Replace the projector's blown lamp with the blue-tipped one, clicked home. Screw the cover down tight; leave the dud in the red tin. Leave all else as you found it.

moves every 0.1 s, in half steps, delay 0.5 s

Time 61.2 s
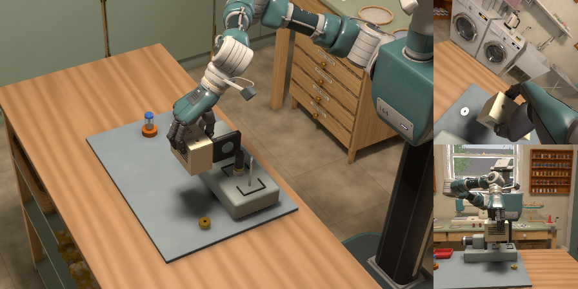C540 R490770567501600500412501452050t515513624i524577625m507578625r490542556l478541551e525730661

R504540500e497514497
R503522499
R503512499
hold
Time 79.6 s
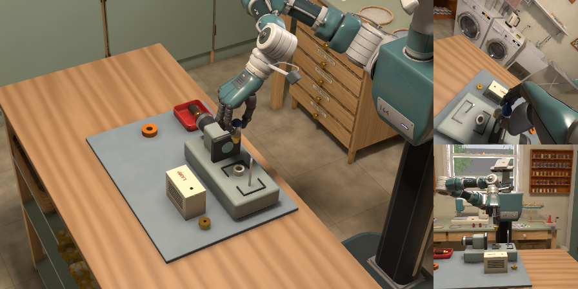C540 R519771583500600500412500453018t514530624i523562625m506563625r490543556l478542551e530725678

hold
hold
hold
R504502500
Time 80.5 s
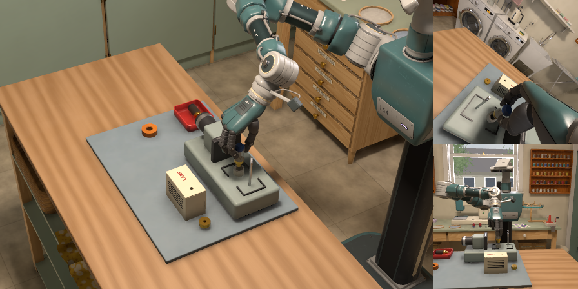C540 R520783583500600500412500453018t514530624i523562625m506563625r490543556l478542551e528729677

R503510499
R503510499
R503508499
R503508499
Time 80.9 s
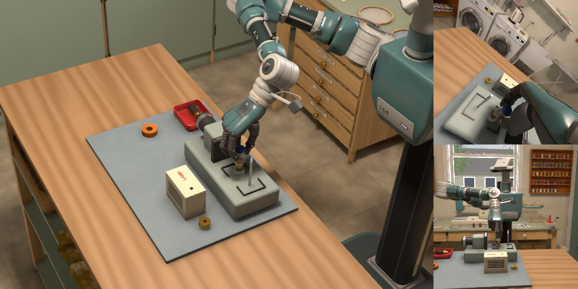C540 R520785583500600500412500453018t514530624i523562625m506563625r490543556l478542551e528730677

R503510499
R504510500
R504506500e502498501
R503498499e500500504
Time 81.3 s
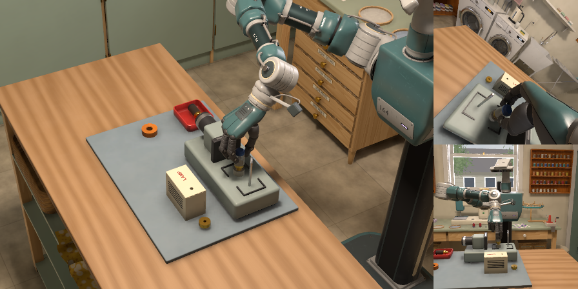C540 R520787583500600500412500453018t514530624i523562625m506563625r490543556l478542551e527731677

R503498499e499506502
hold
hold
hold
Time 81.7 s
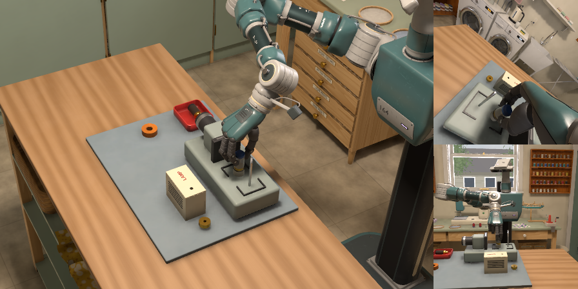C540 R520789583500600500412500453018t514530624i523562625m506563625r490543556l478542551e527731677

hold
hold
Rt501506499i500497499m500497499
Rt500499500i500501500m500501500
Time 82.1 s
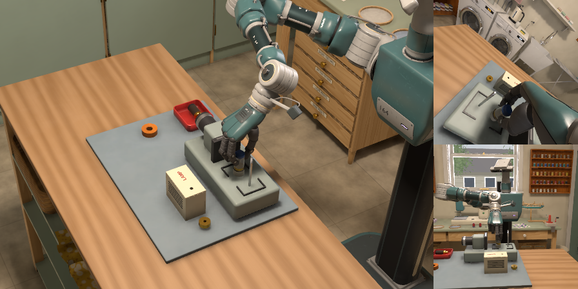C540 R520789583500600500412500453018t514530624i523562625m506563625r490543556l478542551e527732677

hold
Rt500499500i500502500m500502500
R503496499t500498500i500502500m500502500
R503488499t500497500i500503500m500503500
R503470499t500491500i500509500m500509500r500499502l500499501
R503458499t501491500i500511500m500511500r500498506l501498505
R503458499r500498504l500498504
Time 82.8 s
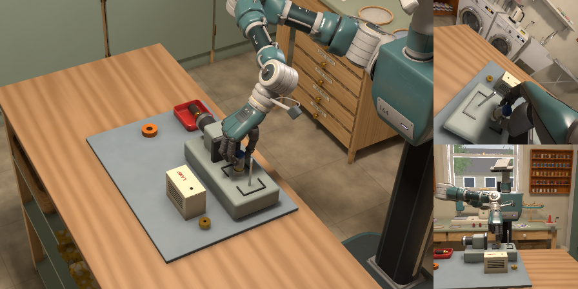C540 R520789583500600500412500453021t514528624i524563625m506564625r490543556l478542551e527732677

R497468497i500505500r500497504l501498506
R481482488r500498504l500499504
R467494481l501499504
R470504483l500500502
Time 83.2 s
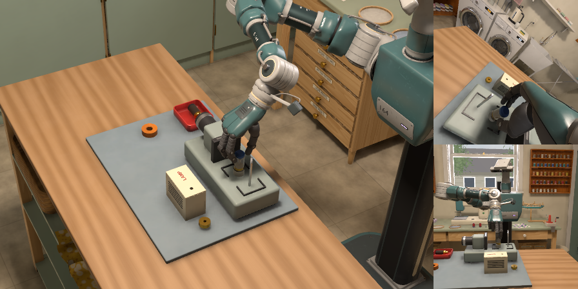C540 R520783583500600500412500453037t514520624i524572625m506573625r490542558l478541552e528730677

R485508489r500500502
R497506497r500501501
Rr500501501
Rr500501501
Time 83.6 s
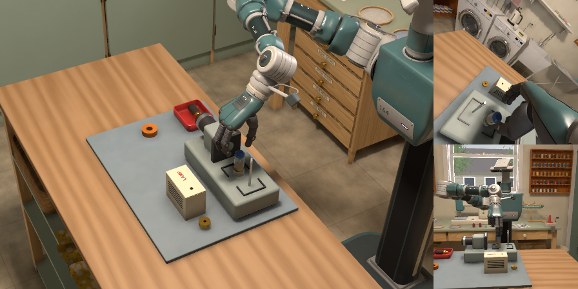C540 R516779581500600500412500453045t515517624i524577625m506577625r490539564l479539558e528729676

hold
R503500499
R503504499
R503508499
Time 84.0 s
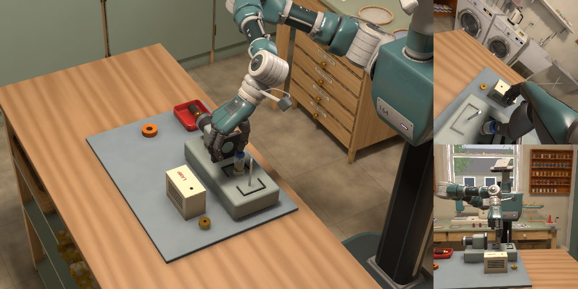C540 R514780579500600500412500453045t515517624i524577625m506577625r490540565l478539559e527730675

R504510500e501498503
R504510502
R504514502
R504520502
R504522502
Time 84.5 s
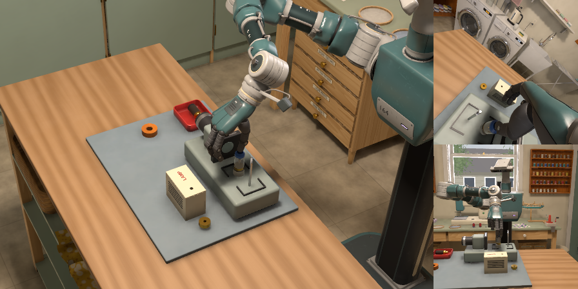C540 R513781579500600500412500453045t515517624i524577625m506577625r490540566l478539559e527730675

R506526502
R504530502
R503534503t500498501
R505540504
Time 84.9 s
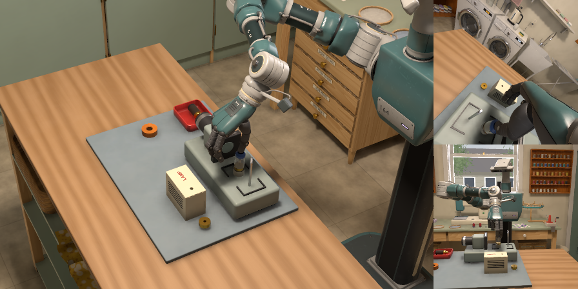C540 R514781579500600500412500453044t515518624i524577625m506577625r490540566l478539559e527730675

R505542504t500497502
R497500497t501496502
Rt501494502
R500502496498500504500
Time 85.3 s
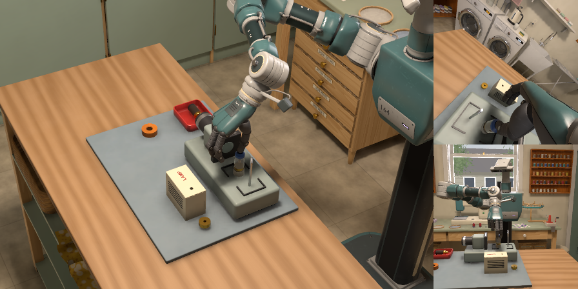C540 R514782580501600499412501453043t515519623i524577625m506577625r490540566l478539559e527730675

Rt500501500
hold
hold
R497488497501500503500t500493500i500505500m500505500
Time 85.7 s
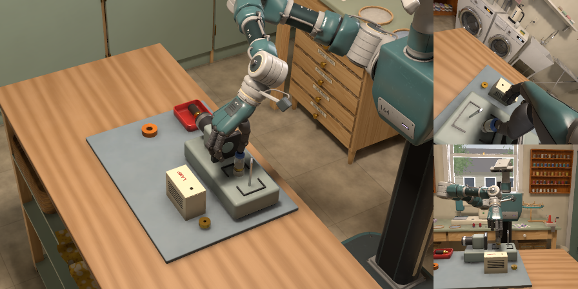C540 R513781579502600500412502453046t515516625i524577625m506577625r490540566l478539559e527730674

R484476491t500486499i500511500m500511500
R458480477t500483499i500516500m500515500
R435494465499500502500m500512500e492502468
R423506458t500495500e490506458
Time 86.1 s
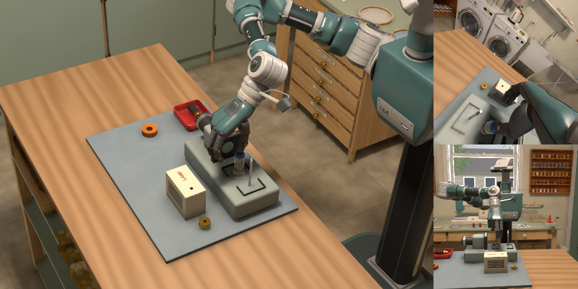C540 R514781579501600500412501453045t515517625i524577625m506577625r490540566l478539559e527730675

R423514458e490510458
R437534464
R455550474
R475548487
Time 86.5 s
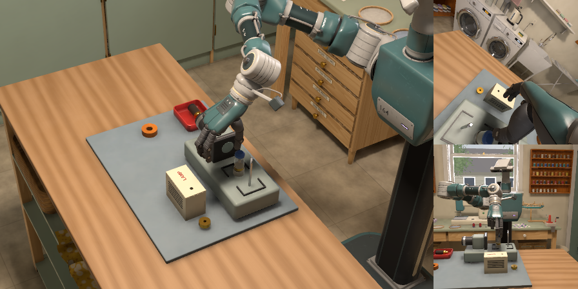C540 R505778575501600500412501453076t515501624i524592625m506592625r490540566l478539559e526729670

R493534495
R503518499
R503510499
R503504499
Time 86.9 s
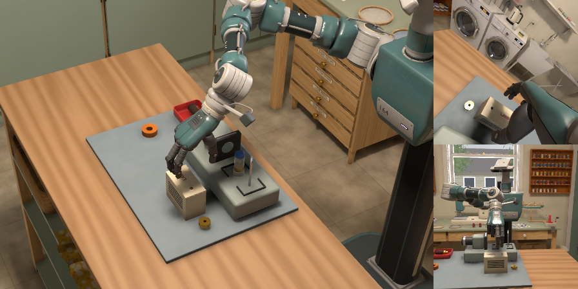C540 R490785567501600500412501453079t515500624i524594625m506594625r490540566l478539559e524733662

hold
hold
hold
R504522500t500506500i500494500m500495500
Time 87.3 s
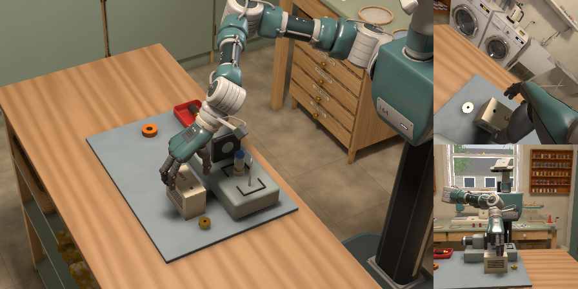C540 R489791566500600500412500453079t515500624i524594625m506594625r490540566l478539559e523736661

R504546500
R504548500t500506500i500494500m500495500
R503534499t500505500i500494500m500495500e497514497
R504518500t500505500i500494500m500495500e499504497
Rt500505500i500494500m500495500
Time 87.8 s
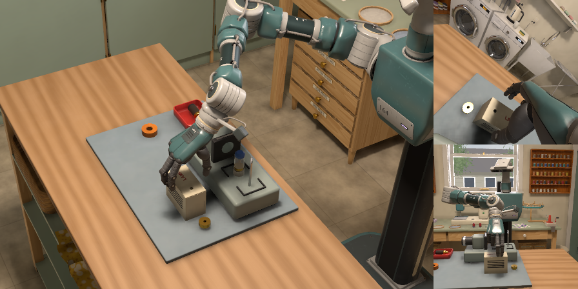C540 R489793566500600500412500453077t515501624i524592625m506593625r490540566l478539559e523737661

R503498499t500505500i500495500m500495500
Rt500505500i500495500m500495500
Rt500499500i500495500m500495500
Rt500499500i500501500m500495500
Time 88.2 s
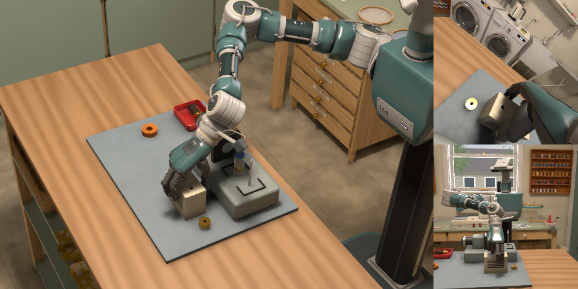C540 R489801566500600500412500453061t515508624i524584625m506586625r490540566l478539559e523740661

Rt501508500i500498500m500497499
Rt502523497i499492499m500493498r500500497l500500498
Rt503536492i499484497m500487496l501500497
Rt502536491i498482497m500484495r500500497
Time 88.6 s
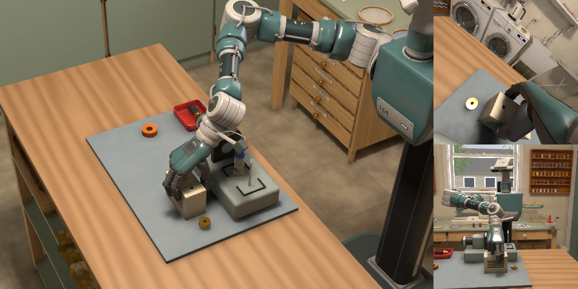C540 R489801566500600500412500453054t515511624i524579625m506580625r490540566l478539559e523740661

Rt502537490i498480496m499481495r500500497l501501497
R503486499r500500497
R503468499t503536490r500500497l500500498
R503438499r500500497l500500498
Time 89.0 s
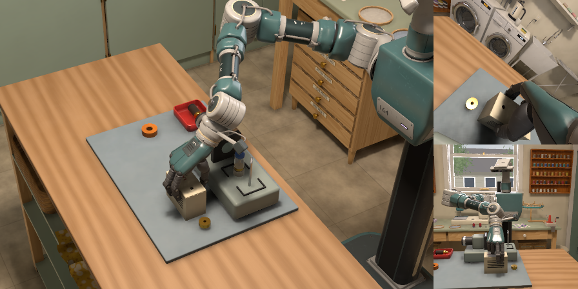C540 R489801566500600500412500453051t515514624i524579625m506579625r490540564l479539558e523740661

R502416501
R503402499r500501497l500501498e510458502
R504396500500502500500e512452497
R509394500e513454495
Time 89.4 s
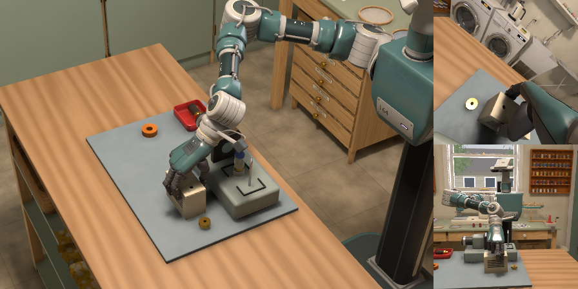C540 R489798566500600500412500453050t515514624i523579625m506579625r490540560l479540555e523739661

R517398501r499501499l500501499
R536408507
R560424513
R582452516500502500500t502536490r500502499
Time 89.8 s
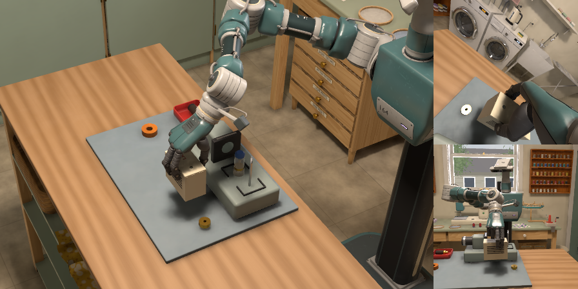C540 R489778566500600500412500453050t515514624i523579625m506579625r491541557l479541552e525730661

R595478517e513476521
R600496520e513478521
R597506518e509486515
R574514515e505494509
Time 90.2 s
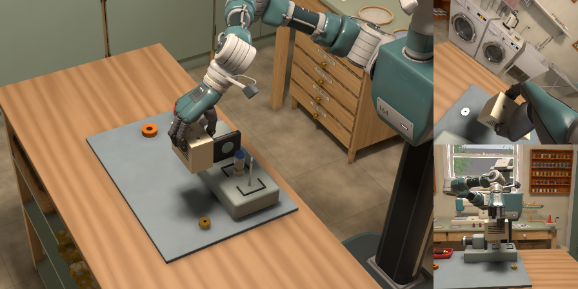C540 R497759568500600500411500454050t515514624i523579625m506579625r490542556l478542551e528722662

R549516508
R529512504
R515506500
hold
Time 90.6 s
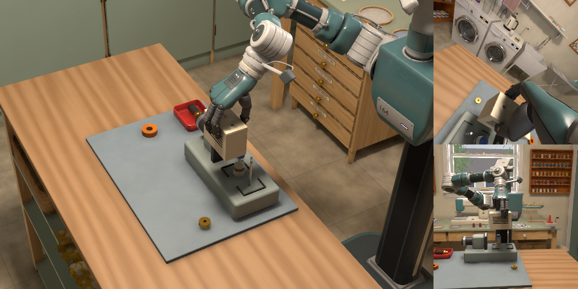C540 R517757573500600499411499455050t515514624i523579625m506579625r490543556l478542551e530717667

R504500500
hold
hold
R505516498504500502500
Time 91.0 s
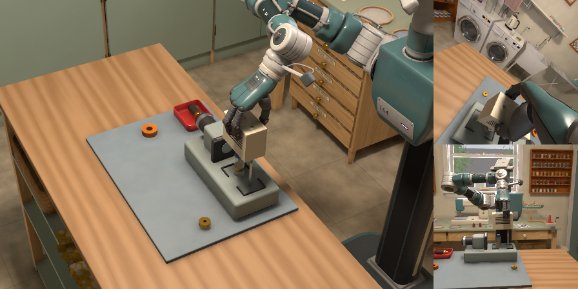C540 R524759574500600499411500455050t515514624i523579625m506579625r490543556l478542551e531717668

R507536499506498502500
R507554499
R504564500
R504564502
R504554500e492520499
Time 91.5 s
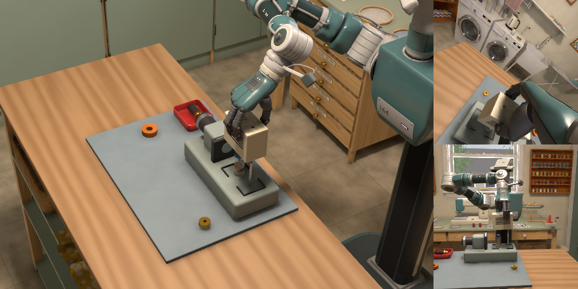C540 R524761574500600501411500455050t515514624i523579625m506579625r490543556l478542551e530717667

R503538499e496512498
R503522499
R503510499
R503504499
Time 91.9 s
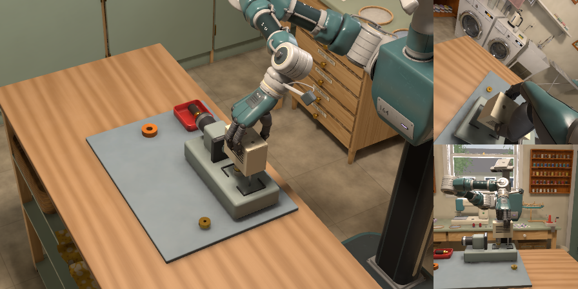C540 R525774574499600502411500454050t515514624i523579625m506579625r490543556l478542551e528723666

hold
hold
hold
R504500500499500502500
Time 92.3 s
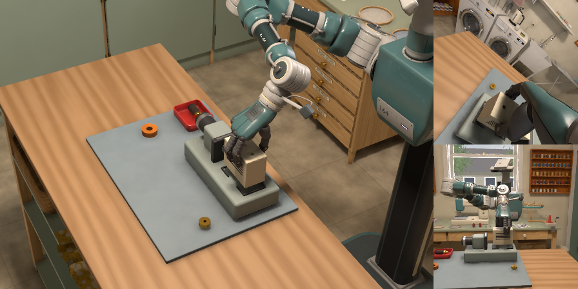C540 R525780574499600502411500454050t515514624i523579625m506579625r490543556l478542551e527725666

R504500502498500506500
R504502502499500508500
R502506501
R503508499
R503508499
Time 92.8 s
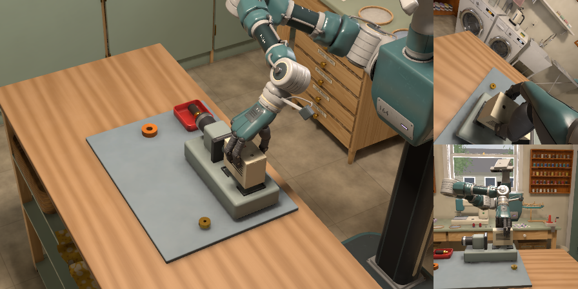C540 R525781574499600501411500454050t515514624i523579625m506579625r490543556l478542551e527725666

R503508499
R503508499
R503506499
R503504499501500498500
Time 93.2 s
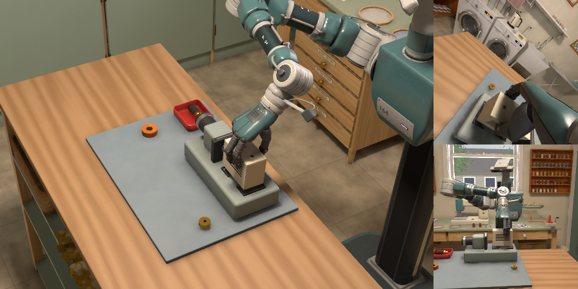C540 R525782574495600501411496454050t515514624i523579625m506579625r490543556l478542551e527726666

R503502499502500496500
R503500499502500494500
R503500499502500494500
R503500499502500494500
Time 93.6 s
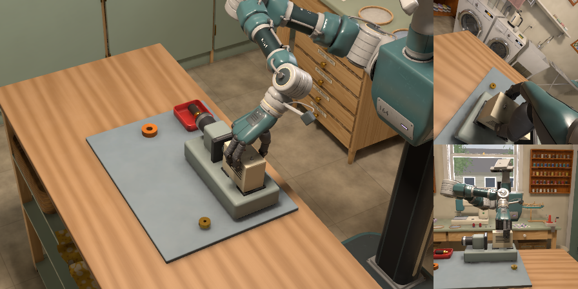C540 R525784574496600501411496454050t515514624i523579625m506579625r490543556l478542551e526727666

hold
R504500500499500502500
R504504500498500504500
R504508500
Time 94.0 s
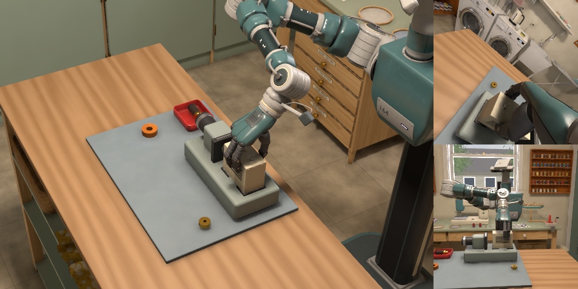C540 R525785574499600502411500454050t515514624i523579625m506579625r490543556l478542551e526727665

R503506499
R503504499502500501500
hold
R503498499500500500500
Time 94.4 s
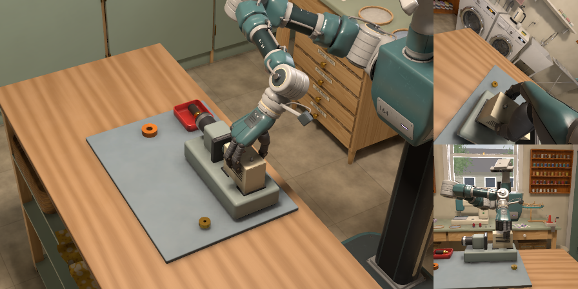C540 R525785574499600502411500454050t515514624i523579625m506579625r490543556l478542551e526728665

hold
hold
hold
hold
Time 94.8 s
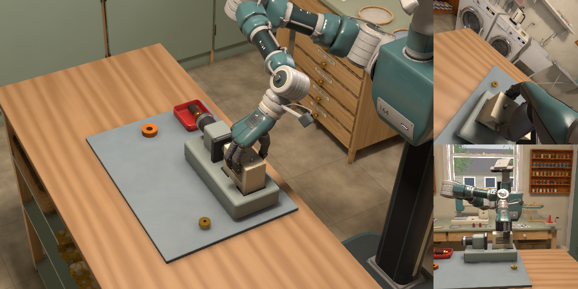C540 R525786574499600502411500454050t514514624i523579625m506579625r490543556l478542551e526728665

hold
Rt502530493i499484497m500485496
R503500499t500512499i500494500m500494499
Rt500499500i500501500m500501500
Rt500499500
Rt500499500i500502500m500502500
R503498499t500499500i500502500m500502500
R503490499t500495500i500505500m500505500r500499501l500500501
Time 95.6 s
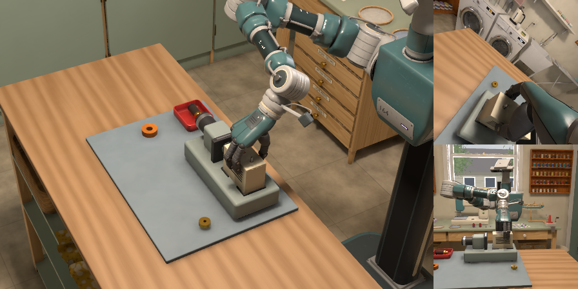C540 R525786574499600502411500454051t514514624i523579625m506579625r490543556l478542551e526728665

R503474499t501495500i500505500m500505500r500498504
R503448499t501497500i500503500m500502500r500499503l501498505
R497428497500498500500t501500500r500498506l500499503
R474434475500490500500i500499500r500499504l501497504
R447454451500482500500t500501500r500500504l501498503e500492480
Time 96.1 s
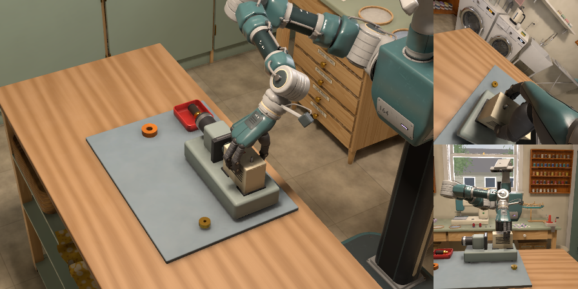C540 R525786574499600502411500454056t514511624i523582625m506582625r490543556l478542551e526728665

R433480438500472500500m501500500r500500502l501499503e494508473
R430498439498466499500t500501500r500500502e489524471
R433518443498464499500r500500502e485534474
R440534448497462501500r500500502l500501501e485540474
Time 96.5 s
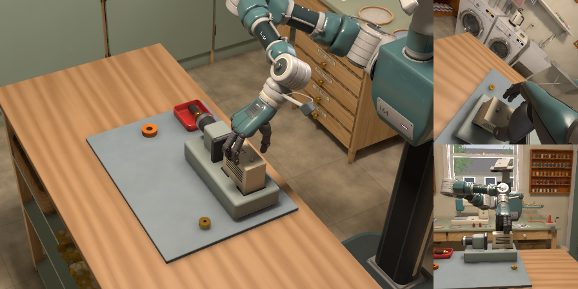C540 R524774573499600502412500452063t515507624i524586625m506585626r490541561l478540555e528724666

R453560458497462501500e484554478
R465584470497466501500e484562487
R481602483498476499500e487558494
R496606494498486499500e490554498
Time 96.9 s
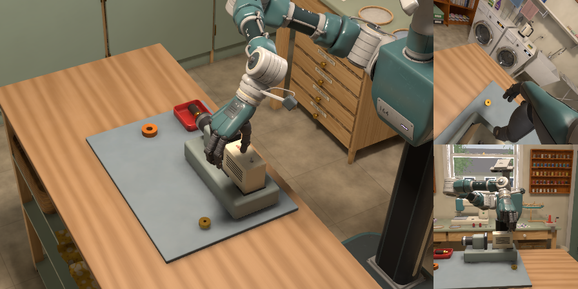C540 R509770560500600502424501434062t515508624i523585625m507585626r490541564l479538558e526727659

R503586497e494544504
R504562500e495532496
R504534500
R503518499
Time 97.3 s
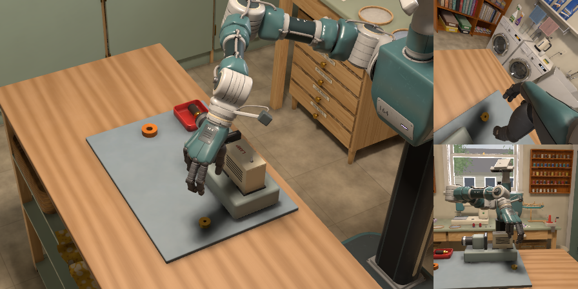C540 R499785552500600501444501417062t515508624i523585625m507585626r490541566l479539559e523738655

hold
hold
hold
R504506500t500505500i500495500m500495500
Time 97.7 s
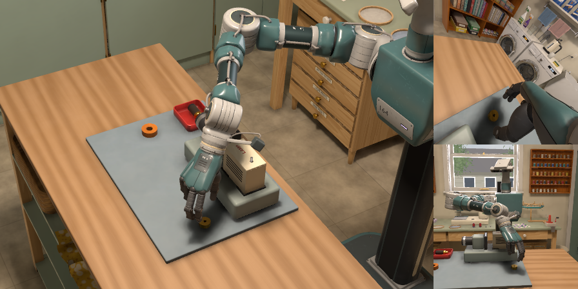C540 R499802552501600500448501415062t515508624i523585625m507585626r490541566l479539559e522745655

R506514501
R506520501i500495500m500495500
R504522500t500504500i500495500m500495500
R504524500t500504500i500495500m500494500
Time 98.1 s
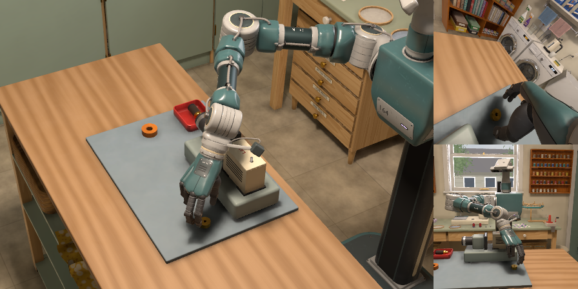C540 R499803551500600500447500415062t515508624i523585625m507585626r490541566l479539559e522746655

R504522500t500504500i500495500m500494500
R503516499t500504500i500495500m500494500
R503512499t500504500i500495500m500494500
R503510499t500504500i500495500m500494500
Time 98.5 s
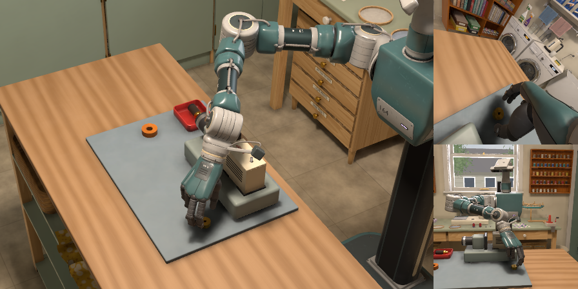C540 R499807552500600500447500415051t515513624i523579625m507579626r490541566l479539559e521748655

R503508499t500504500i500495500m500494500
Rt500505500i500495500m500494500
Rt500505500i500495500m500494500
Rt500505500i500495500m500494500
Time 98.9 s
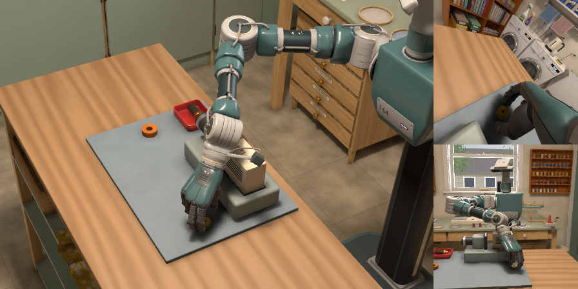C540 R499811552500600500447500415038t515518624i523572625m507571626r490541566l479539559e521750654

Rt500505500i500495500m500497500
Rt500500499i500495500m500500499
Ri500495500
Rt500505499i500499500m500496499
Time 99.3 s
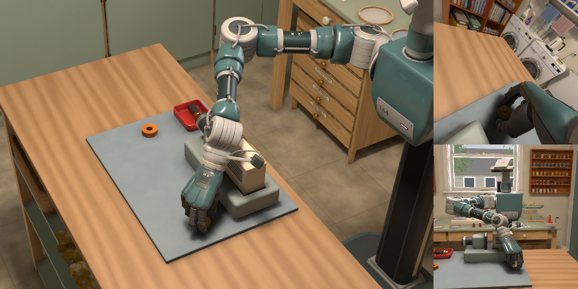C540 R499813551501600500447500415026t515524625i523566625m507564626r490541566l479539559e521750654

Rt501513498i499498499m499493498r500500498l500500499
Rt501514497i499497498r500500497l501500497
Rt501514497i499495498m499493497
R503496499t501514497i499494498m500492497r500500497l501501497
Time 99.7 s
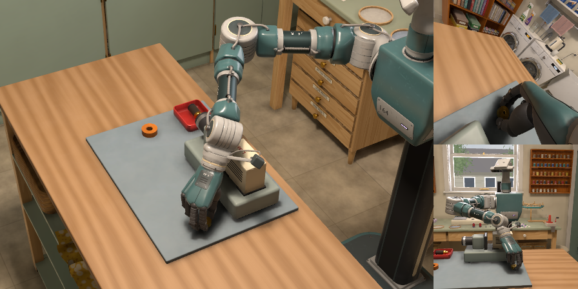C540 R499813551500600500447500415024t515523624i524561626m507563625r490541566l479539559e521750654

R503482499r500500497
R503462499t500514497r500500497l500500498e502478505
R504432500r500500497l500500498e503464503
R503406499500498500500t500515496i499493498l500500498e504460502
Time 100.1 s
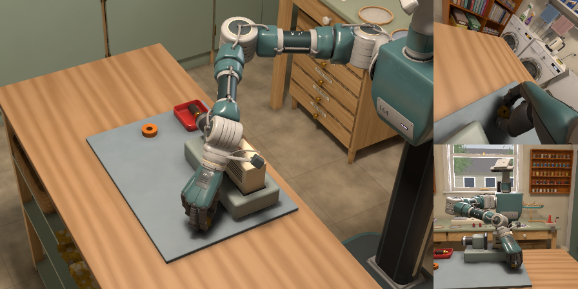C540 R499813552500600500447500415020t516526624i523561625m506562626r490541564l479539557e521750654

R503394499500488500500m500491496r500501497l500501498e505460504
R504396502502474501500l500501498
R507406503502450501500
R511418505500426500500t501517496m499490496r499501498l500501499
